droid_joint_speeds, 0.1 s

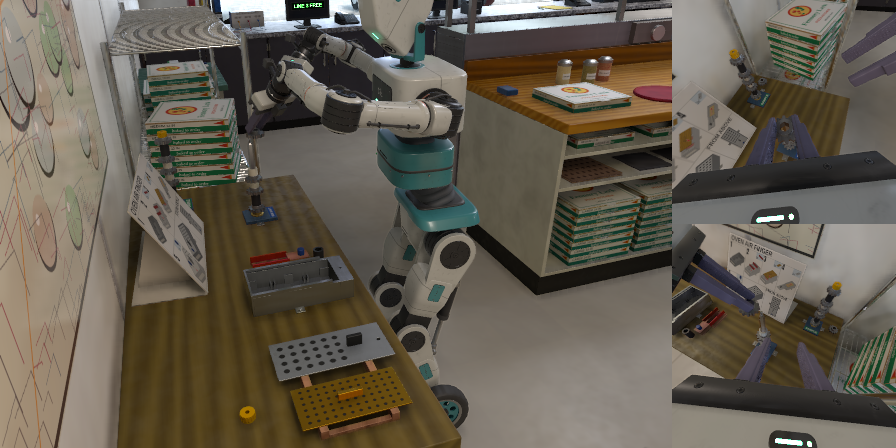R joints 116 82 -87 133 -89 68 30, 449 -241 348, 64 31 -70, 44 -90 0, 50. L joints 103 23 -87 100 -96 55 28, 518 -94 317, 40 -58 -71, -82 -57 0, 29. Torso joints 376. Base. Camera 583 1548 818, -16 -87 -46, -98 20 -3

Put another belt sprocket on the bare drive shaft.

[0.00, 0.00, 0.00, 0.00, 0.00, 0.00, 0.01, 0.61, -0.04, -0.25, 0.00, -0.33, 0.01, -0.02, -0.10, 0.99, 0.000, 0.000, 0.000, 0.00]
